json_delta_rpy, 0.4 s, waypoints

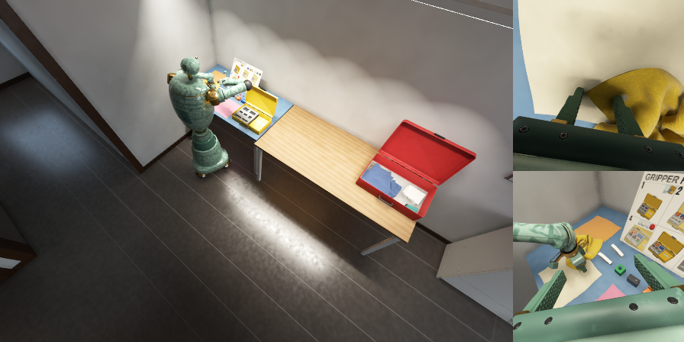R 466 -19 287, 55 66 -51, 76 -65 0, 110. L 503 207 16, 1 2 -100, 21 98 2, 48. Base. Camera -1045 -1341 1720, 45 26 -86, 52 -85 1

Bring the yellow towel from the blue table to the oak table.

{"right": {"position": {"x": 0.0, "y": 0.1, "z": 0.0}}, "left": {"position": {"x": -0.3, "y": 0.4, "z": -2.0}, "rotation": {"roll": -0.1, "pitch": -0.4, "yaw": 0.0}, "grip": 0.40}, "base": {"forward": 0.1, "left": 0.1, "turn_left": 0.0}}
